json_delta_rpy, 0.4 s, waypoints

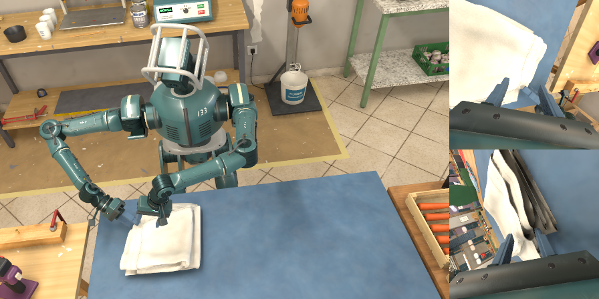R 396 -248 65, 40 71 -57, -28 -50 -82, 44. L 468 -171 168, 0 -42 -91, 1 -91 42, 60. Base. Camera 1246 93 1289, -70 3 -72, 10 99 -6

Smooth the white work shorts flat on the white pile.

{"right": {"position": {"x": 8.5, "y": 5.9, "z": 0.1}, "rotation": {"roll": 0.1, "pitch": -0.7, "yaw": 0.4}}, "left": {"position": {"x": 0.0, "y": 0.0, "z": 0.1}, "rotation": {"roll": -0.9, "pitch": 0.1, "yaw": -0.1}}, "base": {"forward": 0.3, "left": 0.3, "turn_left": 0.0}}
